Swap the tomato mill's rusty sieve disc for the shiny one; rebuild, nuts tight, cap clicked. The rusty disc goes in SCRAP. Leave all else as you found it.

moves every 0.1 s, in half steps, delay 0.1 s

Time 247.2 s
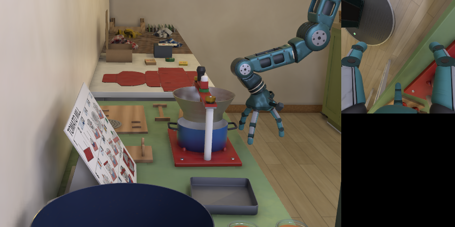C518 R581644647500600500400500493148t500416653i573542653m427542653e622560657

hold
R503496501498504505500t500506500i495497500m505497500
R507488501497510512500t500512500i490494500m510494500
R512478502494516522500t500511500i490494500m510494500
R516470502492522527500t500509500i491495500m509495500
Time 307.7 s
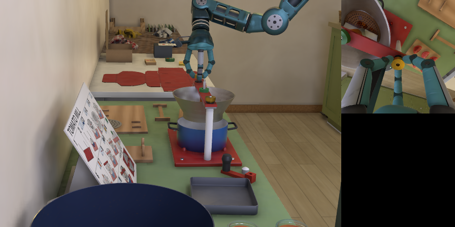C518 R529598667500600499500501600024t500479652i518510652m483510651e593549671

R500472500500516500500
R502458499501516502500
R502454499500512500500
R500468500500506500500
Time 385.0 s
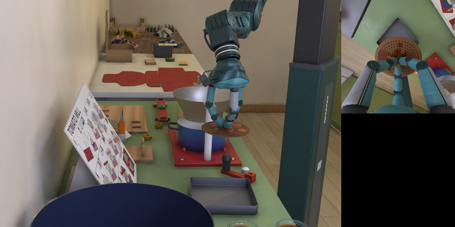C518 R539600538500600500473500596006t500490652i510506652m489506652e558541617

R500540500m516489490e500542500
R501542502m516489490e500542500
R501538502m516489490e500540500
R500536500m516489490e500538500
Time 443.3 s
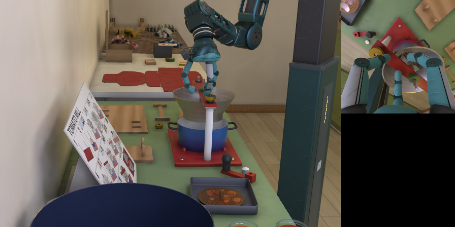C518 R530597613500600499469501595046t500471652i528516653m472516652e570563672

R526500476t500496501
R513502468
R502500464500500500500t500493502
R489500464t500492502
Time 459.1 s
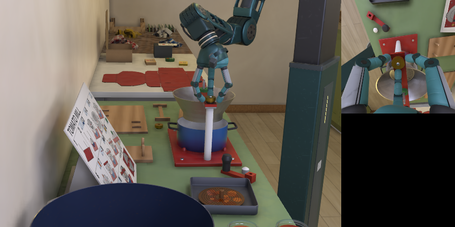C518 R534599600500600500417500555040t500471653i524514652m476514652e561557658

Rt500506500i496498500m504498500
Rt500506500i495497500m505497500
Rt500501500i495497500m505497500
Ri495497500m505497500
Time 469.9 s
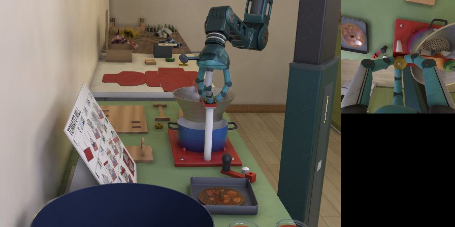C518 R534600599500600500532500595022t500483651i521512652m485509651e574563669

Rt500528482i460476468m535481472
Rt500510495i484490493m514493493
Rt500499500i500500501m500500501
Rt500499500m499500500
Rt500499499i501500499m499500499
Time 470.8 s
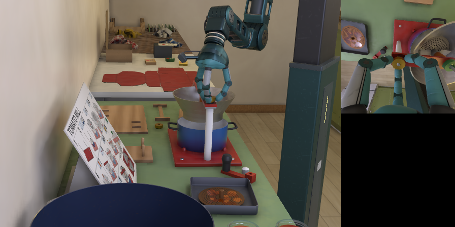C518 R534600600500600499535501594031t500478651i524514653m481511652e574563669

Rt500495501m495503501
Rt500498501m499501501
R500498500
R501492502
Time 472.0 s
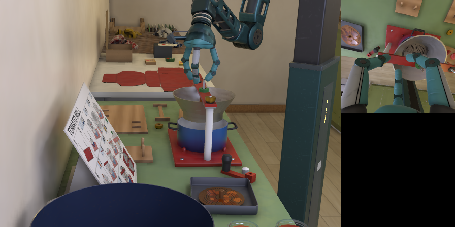C518 R523587614500600500525500597042t500470653i526515653m475515653e569562670

R447516590
R450522591501506502500
R453528592503506501500
R454534591502508499500
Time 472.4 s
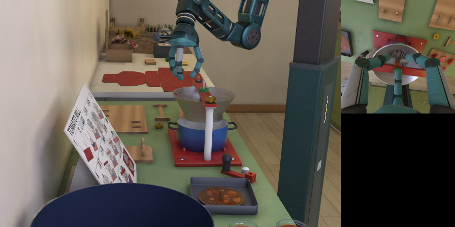C518 R512590632500600499528501596042t500470653i526515653m475515653e568563677

R458540590500506500500
R463544590501506502500
R466548589503506501500
R469554585502506499500
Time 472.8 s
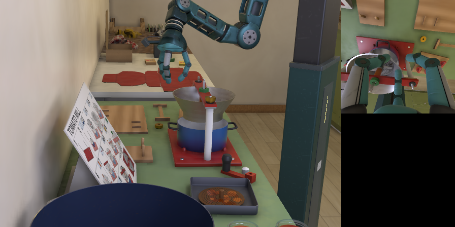C518 R504598652500600499532501595042t500470653i526515653m475515653e569564683

R472560582500504500500
R475568578
R481576571
R484582564
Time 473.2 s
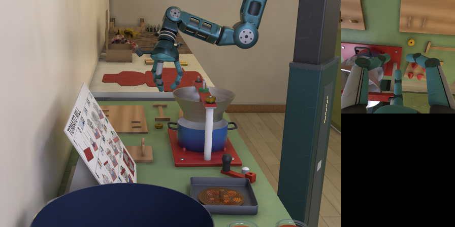C518 R498610669500600499535501594042t500470653i526515653m475515653e569564686

R486590549503498501500
R490594537503496501500
R494588522501494502500
R498572512501494502500
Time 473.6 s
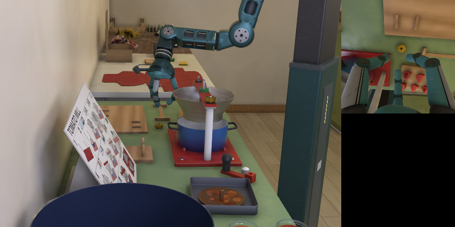C518 R495629680501600500534500594042t500470653i526515653m475515653e566563689

R502540504
R502514499
hold
hold
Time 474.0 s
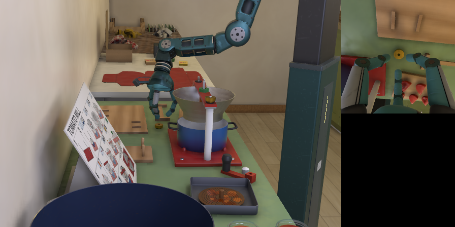C518 R495638681500600500531500595042t500470653i526515653m475515653e564563689

R497520503
R492540506
R491546504
R496538502
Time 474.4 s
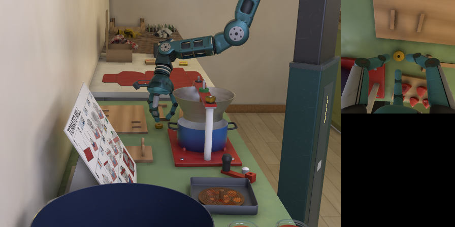C518 R495643682500600500531500595042t500470653i526515653m475515653e561562690

R500530500
R500520500
R500510500
hold
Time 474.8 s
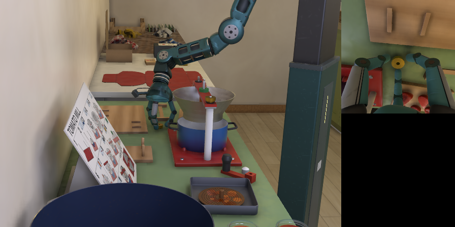C518 R494649682500600500531500595042t500470653i526515653m475515653e558561690

R500500500
hold
Rt500503500i497498500m503499500
Rt500506500i495497500m504497500
hold
Rt500506500i495497500m505497500
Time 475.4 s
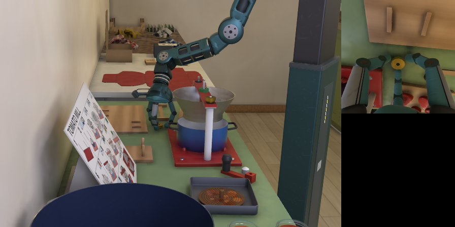C518 R494650682500600500531500595036t500474653i523513653m477513653e557561690

Rt500506500i495497500m505497500
Rt500506500i495497500
Rt500501499i499499499m501499499
Rt500506497i493496496m507496496
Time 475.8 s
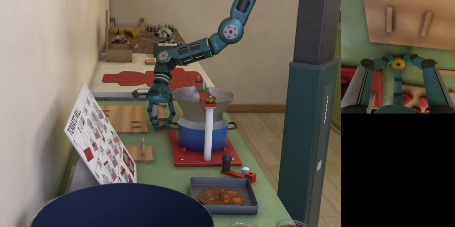C518 R494649682500600500531500595028t500479653i519511653m480511653e557561690

Rt500511495i487492493m513492493
Rt500514494i483490491m517490491
hold
hold
R500472500t500517491i479488487m522487487
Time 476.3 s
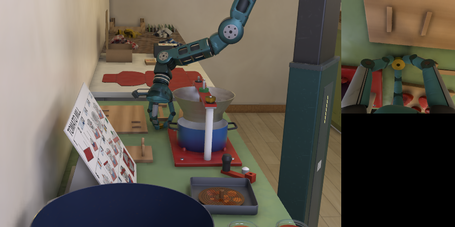C518 R494650682500600500531500595025t500480652i518510652m481511652e557561690

R499442503500502500500t500518490i477487486m524486486
R498418505500504500500t500518491
R499404507499508498500
R499398509499508498500
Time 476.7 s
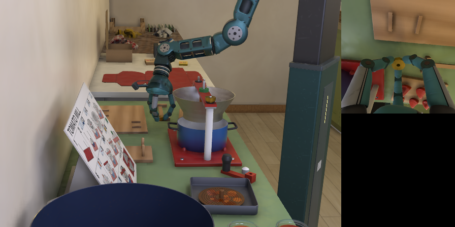C518 R494640682499600500533500594024t500481652i518510652m481511652e562562690

R498396512500508500500
R497396512500508500500
R497396514500508500500
R497396514499510498500
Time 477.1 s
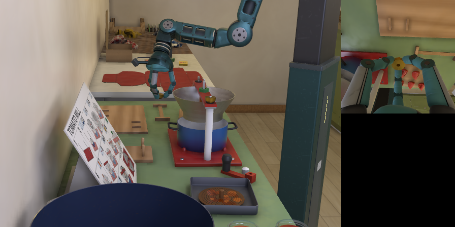C518 R494618684500600500538500592024t500481652i518510652m481511652e566563690

R497398514499510498500
R497398512502510499500
R497400514502508499500
R497410512500508500500
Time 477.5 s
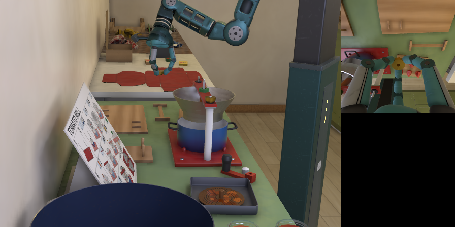C518 R493597687500600500545500589024t500481652i518510652m482511652e562562691

R498430510499508498500
R501460506
hold
Ri477488487m524486485
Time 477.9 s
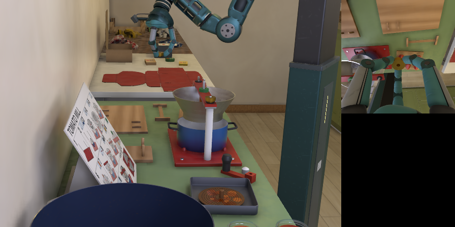C518 R493582689500600500549500587024t500481652i518510652m482511652e556560693

Ri477488487
Ri477488487
Ri477488487 B492500500
Ri477489487 B478500500
Ri477489487 B461500500
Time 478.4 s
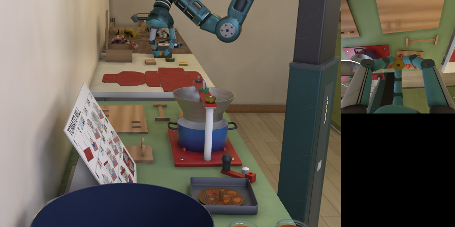C518 R493582689500600500549500587024t500481652i518510652m482511652e556560693

R510494493i477489487 B449500500
Ri477489487 B442500500
Ri477489487 B440500500
Ri477489487m525486485 B444500500
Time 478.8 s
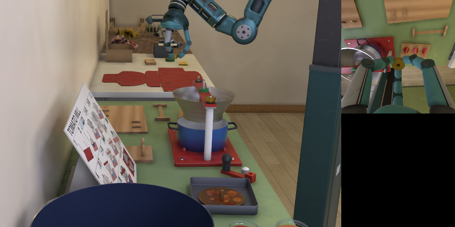C518 R510582679500600500549500587024t500481652i518510652m482511652e572560683

Ri477489487 B451500500
Ri477489487 B464500500
Ri477489487 B480500500
Ri477489487
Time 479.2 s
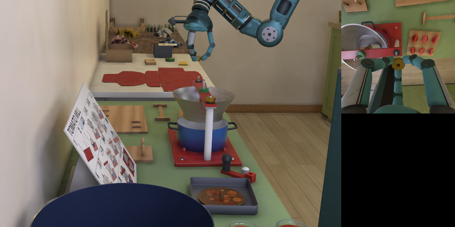C518 R528582668500600500549500587024t500481652i518510652m482511652e590560672

Ri477489487
Ri476489487
Ri476489487
Ri476489487
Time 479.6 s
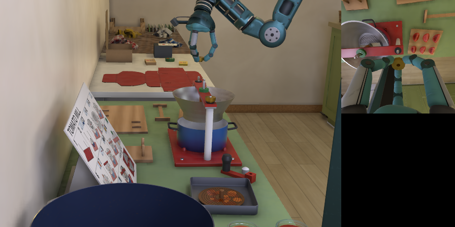C518 R528582668500600500549500587024t500481652i518510652m482511652e591560671

Ri476490487
Ri476490487
Ri476490487
Ri476490487
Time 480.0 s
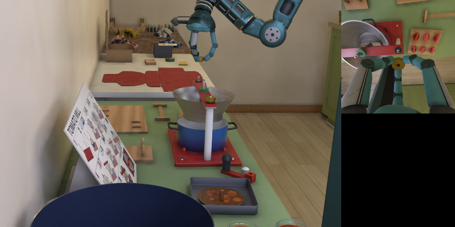C518 R529582667500600500549500587024t500481652i518510652m482511652e591560671

Ri476490487
R501502497i476490487
R501520493i476490487
R499536487i476490487
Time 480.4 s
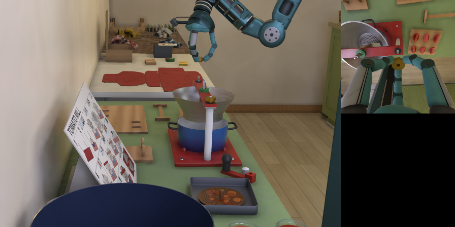C518 R528582667500600500549500587024t500481652i518510652m482511652e591560671

R499532492i476490487
R498512496i476490487
Ri476490487
Ri476490487
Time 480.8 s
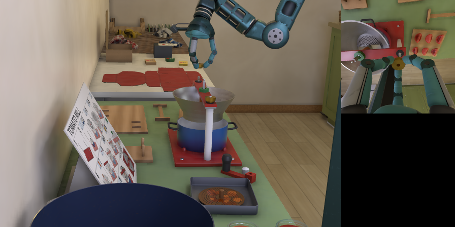C518 R528588666501600500549500587024t500481652i518510652m482511652e594561670

R503500501500498500500i476490487
R501506502500490500500i476490487
R502514504500478500500i476490487
R500520504500470500500i476491487
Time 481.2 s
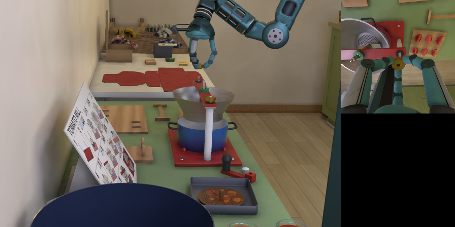C518 R528588666500600500545500589024t500481652i518510652m482511652e594561670

R500522504500466500500i476491487
R500520504500474500500i476491487
R502518504500484500500i476491487
R503516501500492500500i476491487
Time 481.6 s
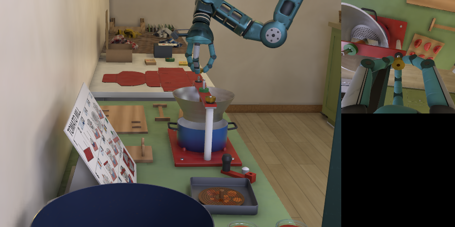C518 R528593667500600500526500597024t500481652i518510652m482511652e592560671

R502514499i476491487
R500512500i476491487
R500510500t499517492i476491487
Rt499517492i476491487
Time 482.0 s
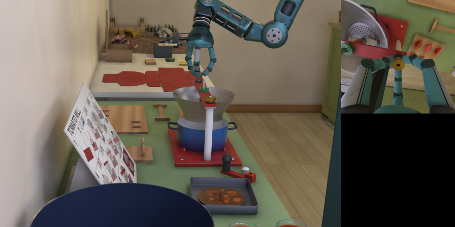C518 R528596667500600500524500597024t500481652i518510652m482511652e593561671

R500502500t499517492i476491487
Rt499517491i476491487m525486484
Rt499517491i476491487
Rt499517491i476491487
R500504500t499517492i476491487
R500508500t499517492i476491487
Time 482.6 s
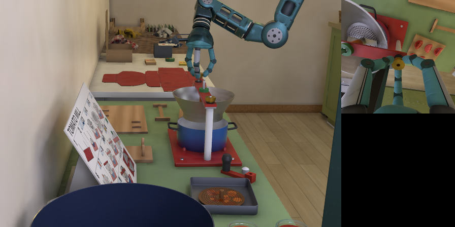C518 R528596667500600500524500597024t500481652i518510652m482511652e593561671

R500512500t499517492i476491487
R500510500500502500500t499517492i476491487
R500506500500516500500t499517491i476491487
R500502500500534500500t499517491i476491487m525486485
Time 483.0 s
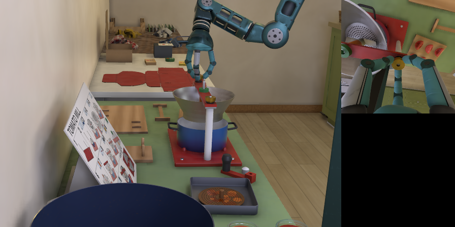C518 R528598667500600500524500597024t500481652i518510652m482511652e594561670

R500502500500560500500t499517491i476491487m525486485
R502502499500582500500t499517492i476491487m525486485
R502502499500594500500t499517492i476492487m525486485
R502502499500598500500t499517492i476491487
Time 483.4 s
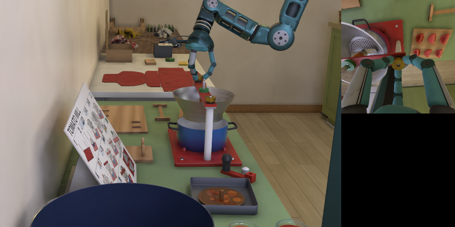C518 R528599667500600500559500581024t500481652i518510652m482511652e599563669

R502500499500598500500t499517492i476491487m525486484
R501500497500592500500t499517492i476492487
R501500497501558502500t499517492i476492487m526486484
R501500497501524502500t499517492i476492487
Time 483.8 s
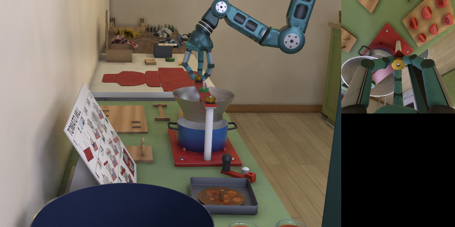C518 R528598667501600499597500526024t500480652i518510652m482510652e606564666

Rt499517492i476492487m525486484
Rt499517491i476492487
Rt499513494i481493491m520489489
Rt500505498i493498497m507496497
Rt500499500i501500500m499500500
R502498499499498498500t500499500
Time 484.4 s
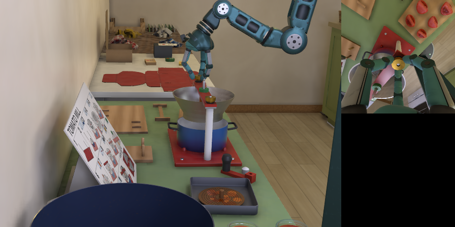C518 R528598667500600500599500515026t500480652i519511652m481511652e607565665

R502496499499496498500t500498500i501501500m499501500
R502496499500484500500t500498500i501501500m498501500
R502496499500468500500t500494500i504503500m495503500
R503498501500450500500t500489499i508505499m492504500
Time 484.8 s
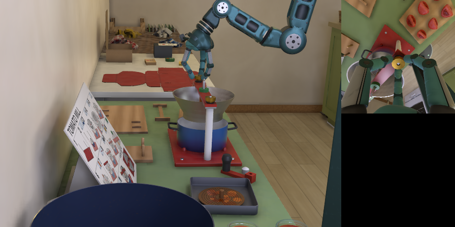C518 R529598667500600500597500523031t500476652i521512652m479512652e607565666

R501500502500438500500t500492500i507504500
R498500501500434500500
R499500503500438500500
R506498508500460500500
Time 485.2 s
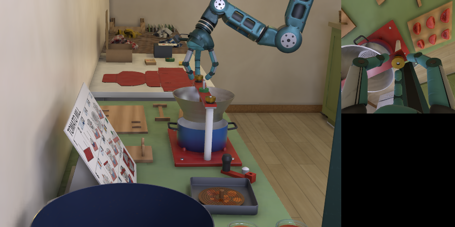C518 R529598667500600500576500566048t500468652i528516652m472516652e603564668

R513498516
R508498525500498500500
R501500532
R499500538
